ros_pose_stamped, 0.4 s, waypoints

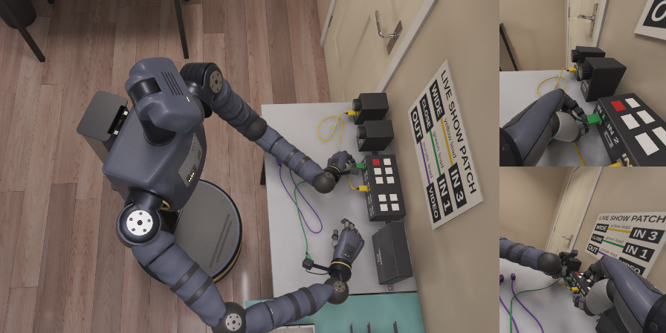R 587 8 995, -17 63 -76, 28 77 57, 13, tips 15 27 124, 15 67 125, 7 44 74, -10 40 66, -22 39 60. L 605 296 841, 65 25 -72, 35 -94 0, 0, tips 14 -39 124, 16 -58 126, 7 -44 71, -10 -41 63, -21 -39 57. Base. Camera 388 -413 2322, -9 37 -93, 95 31 3
right_pose: {position: {x: 0.5866, y: 0.0081, z: 0.9950}, orientation: {x: -0.105, y: -0.932, z: -0.322, w: 0.126}}
right_gripper: {position: 0.0134}
right_thumb: {thumb_x: 0.0153, thumb_y: 0.0268, thumb_z: 0.1238}
right_index: {index_x: 0.0151, index_y: 0.0667, index_z: 0.1252}
right_middle: {middle_x: 0.0067, middle_y: 0.0438, middle_z: 0.0741}
right_ring: {ring_x: -0.0101, ring_y: 0.0399, ring_z: 0.0660}
right_little: {little_x: -0.0215, little_y: 0.0386, little_z: 0.0596}
left_pose: {position: {x: 0.6054, y: 0.2964, z: 0.8412}, orientation: {x: -0.913, y: -0.166, z: -0.368, w: 0.069}}
left_gripper: {position: 0.0000}
left_thumb: {thumb_x: 0.0143, thumb_y: -0.0390, thumb_z: 0.1238}
left_index: {index_x: 0.0156, index_y: -0.0585, index_z: 0.1260}
left_middle: {middle_x: 0.0065, middle_y: -0.0440, middle_z: 0.0712}
left_ring: {ring_x: -0.0096, ring_y: -0.0409, ring_z: 0.0631}
left_little: {little_x: -0.0211, little_y: -0.0394, little_z: 0.0571}
base: {forward: 0.0000, left: 0.0000, turn_left: 0.000}

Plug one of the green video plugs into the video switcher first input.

right_pose: {position: {x: 0.5892, y: 0.0083, z: 0.9930}, orientation: {x: -0.109, y: -0.933, z: -0.320, w: 0.127}}
right_gripper: {position: 0.0129}
right_thumb: {thumb_x: 0.0154, thumb_y: 0.0277, thumb_z: 0.1238}
right_index: {index_x: 0.0150, index_y: 0.0655, index_z: 0.1251}
right_middle: {middle_x: 0.0062, middle_y: 0.0430, middle_z: 0.0729}
right_ring: {ring_x: -0.0101, ring_y: 0.0400, ring_z: 0.0656}
right_little: {little_x: -0.0213, little_y: 0.0386, little_z: 0.0597}
left_pose: {position: {x: 0.6186, y: 0.2944, z: 0.8412}, orientation: {x: -0.911, y: -0.161, z: -0.373, w: 0.065}}
left_thumb: {thumb_x: 0.0154, thumb_y: -0.0384, thumb_z: 0.1241}
left_index: {index_x: 0.0166, index_y: -0.0539, index_z: 0.1249}
left_ring: {ring_x: -0.0097, ring_y: -0.0409, ring_z: 0.0640}
left_little: {little_x: -0.0213, little_y: -0.0397, little_z: 0.0558}
base: {forward: -0.0004, left: 0.0000, turn_left: 0.001}
